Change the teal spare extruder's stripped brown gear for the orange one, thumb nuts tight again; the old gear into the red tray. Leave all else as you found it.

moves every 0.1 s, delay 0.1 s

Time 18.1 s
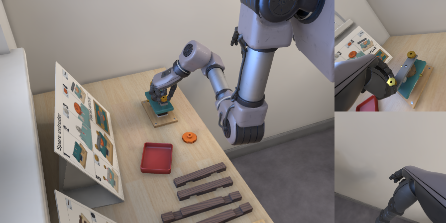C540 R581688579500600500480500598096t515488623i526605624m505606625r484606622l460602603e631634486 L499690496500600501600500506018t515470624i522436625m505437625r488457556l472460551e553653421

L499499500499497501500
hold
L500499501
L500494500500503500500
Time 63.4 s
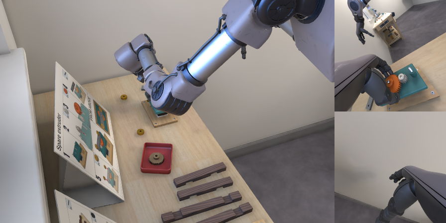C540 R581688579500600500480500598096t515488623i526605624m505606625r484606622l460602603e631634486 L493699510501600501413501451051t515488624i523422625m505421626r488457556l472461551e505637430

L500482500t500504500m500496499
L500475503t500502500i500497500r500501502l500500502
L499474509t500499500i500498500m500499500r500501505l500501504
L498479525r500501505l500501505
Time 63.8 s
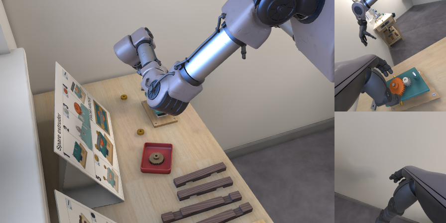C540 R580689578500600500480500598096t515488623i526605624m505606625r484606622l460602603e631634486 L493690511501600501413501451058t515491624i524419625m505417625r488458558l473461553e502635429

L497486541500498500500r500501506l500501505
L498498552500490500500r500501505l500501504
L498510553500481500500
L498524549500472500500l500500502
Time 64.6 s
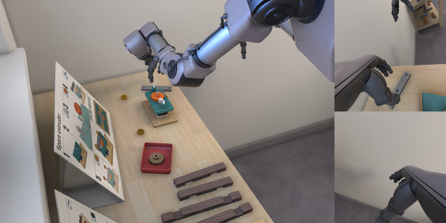C540 R581688579500600500480500598096t515488623i526605624m505606625r484606622l460602603e631634486 L491701545502600500455501411057t515490624i524418625m505418625r489460566l473462560e516635456

L500529505501464502500
L500516500501477501500
L499506499501491501500
L499501500
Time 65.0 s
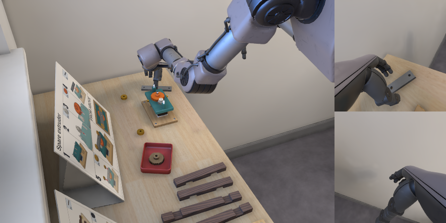C540 R581689578500600500480500598096t515488623i526605624m505606625r484606622l460602603e631634486 L491711547501600501494501400057t515490624i524418625m505418625r489460566l473462560e524640455

hold
hold
hold
L499501499500499501500t500496500i500504500m500503500
L499502498t500495500i500505500m500505500
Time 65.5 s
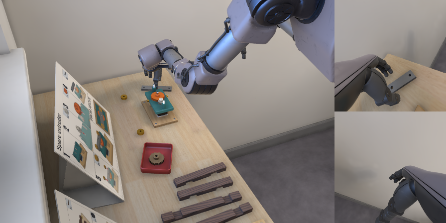C540 R581688578500600500480500598096t515488623i526605624m505606625r484606622l460602603e631634486 L491711547500600501494501400057t515490624i524418625m505418625r489460566l473462560e525641455

L500503499499499500500t500495500i500505500m500505500
L500504500t500495500i500505500m500505500
L500504500i500505500m500505500
L500505499t500496500
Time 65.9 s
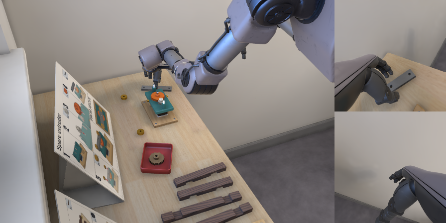C540 R581688579500600500480500598096t515488623i526605624m505606625r484606622l460602603e631634486 L490712546500600500495500400046t515484624i523424625m505423625r489460566l473462560e525641455

L500504500t501500500i500500501m500501500
L500504501t501494499i500502500m500503499r500500499l500500499
L500504500t500499500i500501500m500501500r500501500l500501500
L500504500t500497500i500502499m500502500l500501500
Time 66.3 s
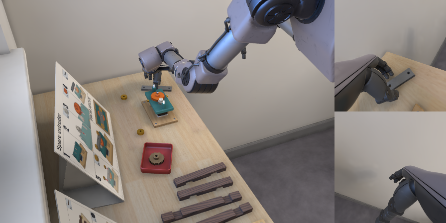C540 R581688579500600500480500598096t515488623i526605624m505606625r484606622l460602603e631634486 L491714546500600500495500400037t515479624i523427626m505428625r489460565l473462559e526640456

L500504500t500501501i500499500m500499501r500500501
L500504500i500499500m500499500l500499500
hold
hold
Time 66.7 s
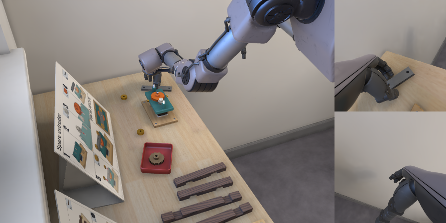C540 R581688579500600500480500598096t515488623i526605624m505606625r484606622l460602603e631634486 L490715546500600500495500400037t515479625i523427625m505427625r489460566l473463559e526640457

L500502499t499500500
hold
Lt499497499i500501500m500501500
Lt499494500i500505500m500505500
hold
Li500505500m500505500
Lt500494499i500505500m500505500
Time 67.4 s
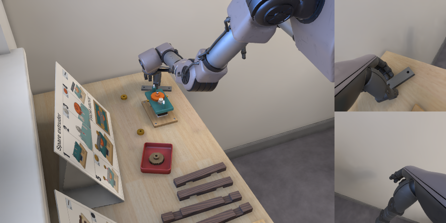C540 R580688578500600500480500598096t515488623i526605624m505606625r484606622l460602603e631634486 L490715546500600500495500400031t515477625i522431625m505432625r489460566l473462559e526640457

Lt500493499i500505500m500505500
Li500505500m500505500
Lt500499500i500505500m500505500
Lt501495499i500502499m500502499r500500499
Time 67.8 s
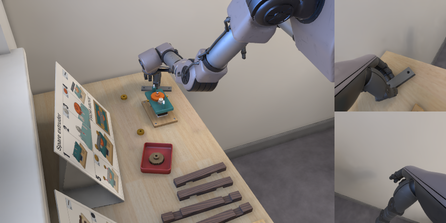C540 R581688579500600500480500598096t515488623i526605624m505606625r484606622l460602603e631634486 L490715547500600500495500400023t515475625i522436626m505437626r489460566l473462559e526640457

Lt501485496i500506498m500505497r500500497l500500498
Lt502476493i499509497m500508496
Lt502476492i499510497m500509496r500500497l500500497
Lt503476493i499511497m500510496r500500497
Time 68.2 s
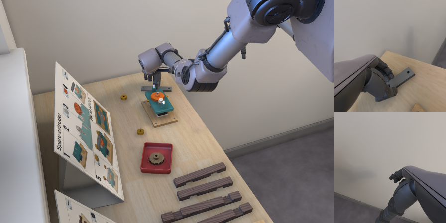C540 R580688579500600500480500598096t515488623i526605624m505606625r484606622l460602603e631634486 L490715546500600500495500400021t514473624i522437625m505437625r489460563l473462557e526640457

Lt503477493r500500497l500500498
Lr500500497l500500498
Lr500500497l500500498
hold
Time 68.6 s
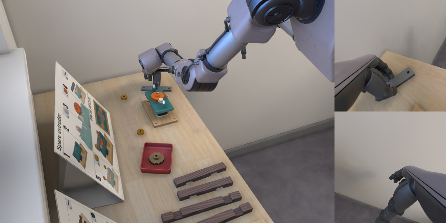C540 R580688579500600500480500598096t515488623i526605624m505606625r484606622l460602603e631634486 L490715546500600500495500400020t514473624i522437625m505437625r489460560l473462555e526640457

L501500499500501500500r500499498l500499498
L501494499500504500500
L500484499500509500500
L499469496500516500500i499512496r500499498l500499498
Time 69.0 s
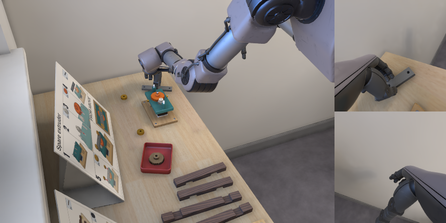C540 R581689578500600500480500598096t515488623i526605624m505606625r484606622l460602603e631634486 L491713546500600500489500401021t515472624i522437626m505437625r488459557l473461553e524640456

L500459492500522500500
L501456482500525500500
L502457473500526499500
L503463463500527499500
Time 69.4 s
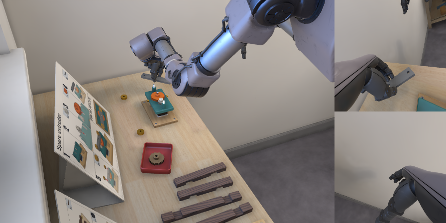C540 R581688579500600500480500598096t515488623i526605624m505606625r484606622l460602603e631634486 L491695539499600501457500410020t515472624i522437625m505437625r488458556l472460551e516640447

L503470457499526499500
L504479452499526499500
L504486449499527499500
L503495452499526498500
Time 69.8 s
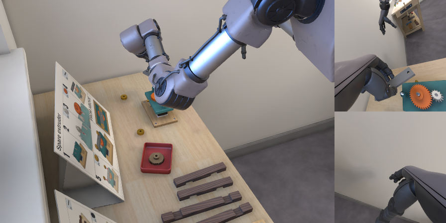C540 R581688578500600500480500598096t515488623i526605624m505606625r484606622l460602603e631634486 L493686520499600501427500432020t515472624i522437625m505437625r488458556l472460551e504636431

L503501460499525498500
L502507472499524499500
L502510484499520499500
L501508494500512499500
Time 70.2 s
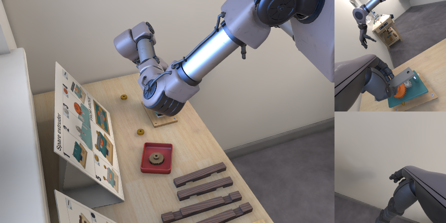C540 R581689578500600500480500598096t515488623i526605624m505606625r484606622l460602603e631634486 L494688508500600500409500459020t515472624i522437625m505437625r488458556l472460551e500634427

L500503498500505499500
hold
L500500500499500500500
hold
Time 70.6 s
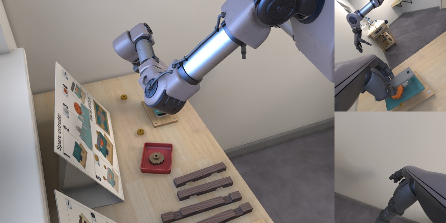C540 R581688578500600500480500598096t515488623i526605624m505606625r484606622l460602603e631634486 L494689507501600500407501463020t515472624i522437625m505437625r488458556l472460551e501634428

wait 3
L500500501
hold
L500499501
hold
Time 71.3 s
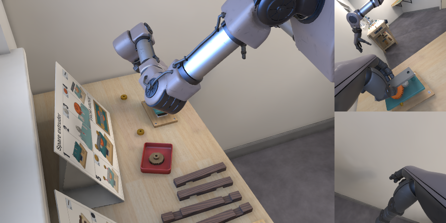C540 R581688579500600500480500598096t515488623i526605624m505606625r484606622l460602603e631634486 L494689508501600500407501463020t515472624i522437625m505437625r488458556l472460551e501635428

hold
hold
L500502500
L501504500
L501505501
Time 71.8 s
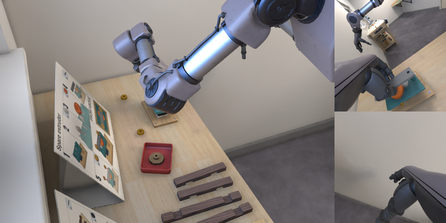C540 R581688578500600500480500598096t515488623i526605624m505606625r484606622l460602603e631634486 L494689508501600500407501463020t515472624i522437625m505437625r488458556l472460551e501635429

L501506501
L500504500
hold
hold
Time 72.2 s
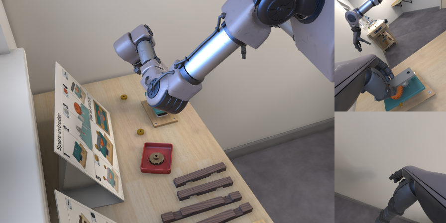C540 R581688579500600500480500598096t515488623i526605624m505606625r484606622l460602603e631634486 L494691508501600500407501463020t514472624i522437625m505437625r488458556l472460551e502635429

hold
L500501500
L500503500
L500505500
L500506500
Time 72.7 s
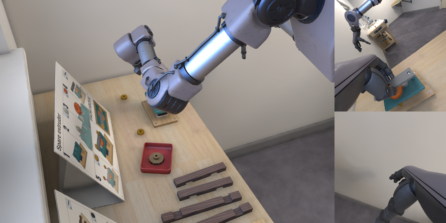C540 R581688578500600500480500598096t515488623i526605624m505606625r484606622l460602603e631634486 L494691508501600500407501463020t515472624i522437625m505437625r488458556l472460551e502636429

L500506500
L500505500
hold
hold
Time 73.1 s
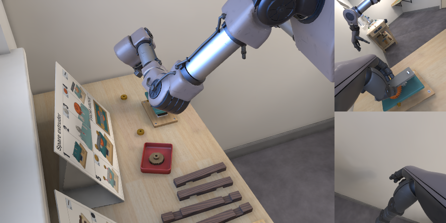C540 R581688579500600500480500598096t515488623i526605624m505606625r484606622l460602603e631634486 L494694508501600500407501463020t514472624i522437625m505437625r488458556l472460551e503636430

hold
Lt502485496i499508498m500507498r500499500
L500500500t501496499i500502499m500502499r500499500
Lt500501500i500499500m500499500r500501500
Lr500501500
Lt500501500i500499500m500499500
L500498500i500499500m500499500
L500491500t500503500i500496500m500496500
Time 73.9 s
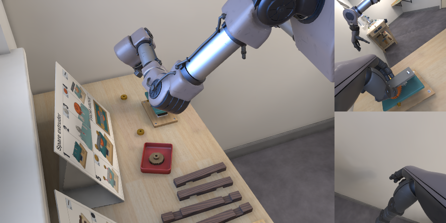C540 R581688578500600500480500598096t515488623i526605624m505606625r484606622l460602603e631634486 L494693508501600500407501463025t514475624i522435626m505435625r488458556l472460551e503636430

L498484501500497500500t500506500i501492500m500493500r500501504l500501503
L491482505500484500500t500509500i501490500m500490500r500501505l500501504
L483484510500471500500t501508500i501491500m500490500r500501508l500501505
L470492517501463500500m500494500l500501505
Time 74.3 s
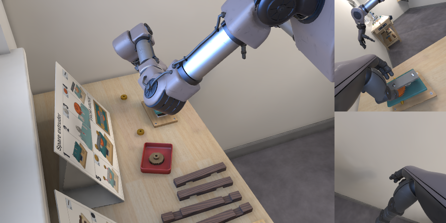C540 R581688578500600500480500598096t515488623i526605624m505606625r484606622l460602603e631634486 L491687510500600500417500444044t515483624i523424626m505424625r489460561l473461555e499633425

L460501524501462500500t500502500i500497500r500500504l500501504
L455510527501462500500r500500502
L454517528501461500500
L456524526501461501500r500500501l500500501
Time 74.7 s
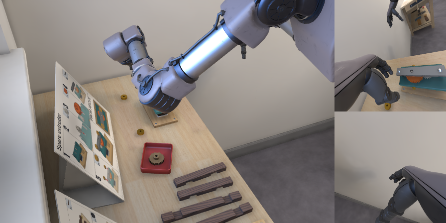C540 R581688578500600500480500598096t515488623i526605624m505606625r484606622l460602603e631634486 L473690520501600500458501409048t515485624i523422626m505422625r489460565l473462559e498632429

L461529524501462501500
L466534520500461501500
L474536515500461502500
L485533509500461502500
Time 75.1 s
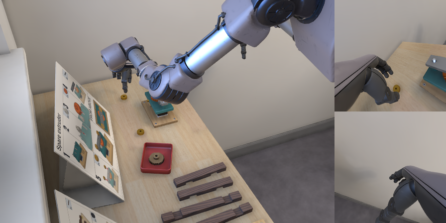C540 R580688579500600500480500598096t515488623i526605624m505606625r484606622l460602603e631634486 L458703528501600500512500401048t515485624i523422626m505422625r489460566l473462560e506636441

L495525505500464502500
L499515502501477502500
L500505502501491502500
L499501500
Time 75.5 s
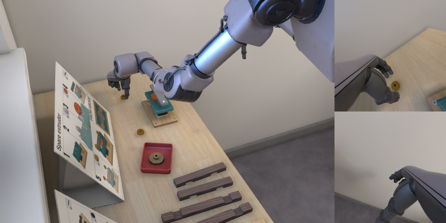C540 R581688578500600500480500598096t515488623i526605624m505606625r484606622l460602603e631634486 L457710530500600501545501411048t515485624i523422626m505422625r489460566l473462560e513639444

hold
hold
hold
L500506499t500496500i500504500m500504500
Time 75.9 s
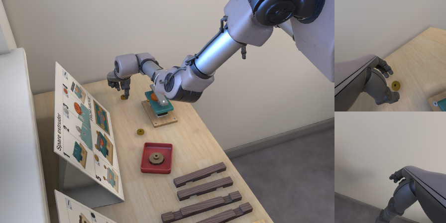C540 R581688578500600500480500598096t515488623i526605624m505606625r484606622l460602603e631634486 L457710530499600501545501411048t515485624i523422626m505422625r489460566l473462560e513639444

L501511499t500495500i499505500m500505500
L501512499t500495500i499505500m500505500
L500510500t500495500i499506500m500505500
L500508500t500496500i499506500m500505500
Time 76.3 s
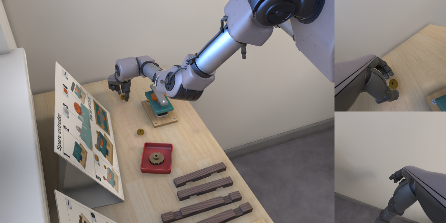C540 R581688579500600500480500598096t515488623i526605624m505606625r484606622l460602603e631634486 L457714529499600501545501411038t515480624i523427626m505427625r489460566l473462560e514639446

L500505500t500496500i499506500m500505500
Lt500496500i499506500m500505500
Lt500495500i499506500m500505500
Lt500495500i499506500m500505500
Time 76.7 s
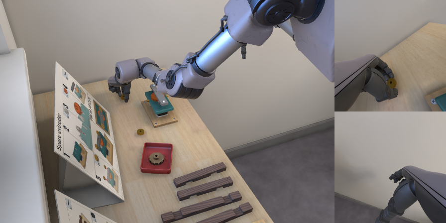C540 R581688578500600500480500598096t515488623i526605624m505606625r484606622l460602603e631634486 L457715529499600501545501411027t515476625i522435626m505434625r489460566l473462560e514639447

Lt500495500i499507500m500505500
Lt500499500i500502500m500505500
Lt500497500i500504499m500501500
Lt501489497i499507497m500503498r500500499l500500499
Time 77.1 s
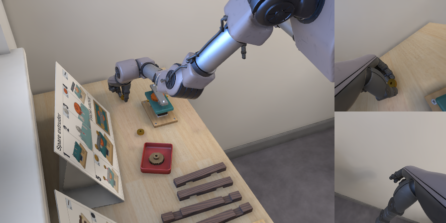C540 R581688579500600500480500598096t515488623i526605624m505606625r484606622l460602603e631634486 L457715530499600501545502411021t514475625i522438626m505438626r489460566l473462560e514639447

Lt502480494i499510496m500507496r500500497l500500497
Lt503475492i499512496m500509496
Lt503477493i499513496m500509496r500500497l500500497
Lr500500497l500500498
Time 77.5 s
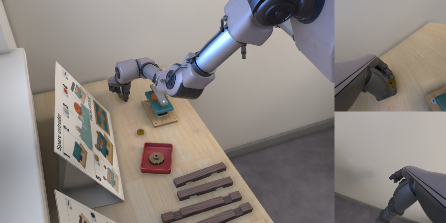C540 R581688578500600500480500598096t515488623i526605624m505606625r484606622l460602603e631634486 L457715529499600501545501411018t515472624i522439626m505439625r489460563l473462556e514639447

Ll500500498
L500498500r500500497l500500498
L500491500
L501481500500499500500r500499497l500499498
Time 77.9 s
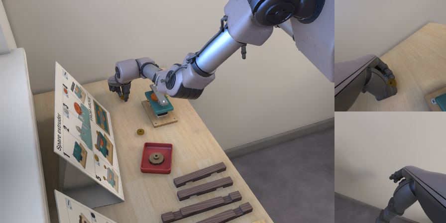C540 R581688579500600500480500598096t515488623i526605624m505606625r484606622l460602603e631634486 L457714529499600501545501411018t515472624i522439626m505439625r489460559l473462554e514639446

L507467498500498500500
L516458495
L526456492500498500500t502478493r500499498l500499498
L534458490
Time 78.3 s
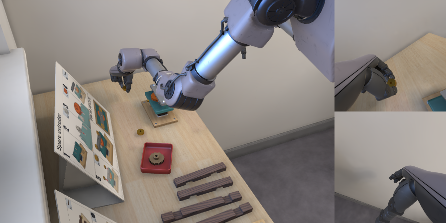C540 R580689578500600500480500598096t515488623i526605624m505606625r484606622l460602603e631634486 L463698528498600501547502412018t515472624i522439626m505439625r488458557l473461552e514642434

L543465488499498499500
L547471487499498499500
L544484488500497499500
L540493489
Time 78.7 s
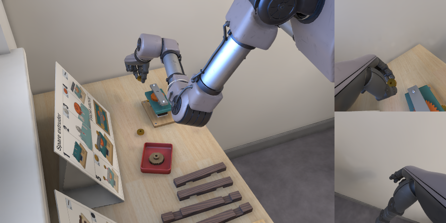C540 R581689578500600500480500598096t515488623i526605624m505606625r484606622l460602603e631634486 L479686523498600501550502413018t514472624i522439626m505439625r488458556l472461551e518645426

L528504492499498499500
L516510496
L506509499500499500500t503481494i499511496m500508497r500499500l500499500
Lt503484496i499510497m500506498
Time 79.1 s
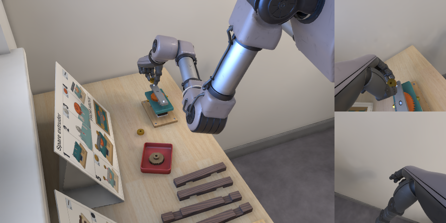C540 R581688579500600500480500598096t515488623i526605624m505606625r484606622l460602603e631634486 L489688521499600501552501415018t514472624i522439626m505439625r488458556l472461551e528649423

hold
hold
L500502501
L500505501500500499500
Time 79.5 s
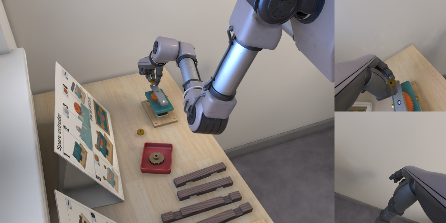C540 R581688578500600500480500598096t515488623i526605624m505606625r484606622l460602603e631634486 L489689521499600501552502415019t515472625i522439626m505438625r488457556l472460551e529649422

L500505501
L500503501500504500500
L500502500500522500500t501483495i499511496m500507497
L501502499499542500500
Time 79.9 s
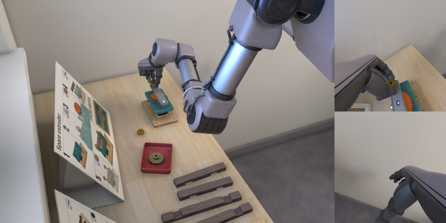C540 R581688578500600500480500598096t515488623i526605624m505606625r484606622l460602603e631634486 L489690521499600501547501412018t515472625i522439626m505439625r488457556l472460551e528649423

L500501499500553500500t502482494
L500501499500555499500t502480494i499512496m500508497
L500501498500556499500t502477493i499512496
L500501498500556499500
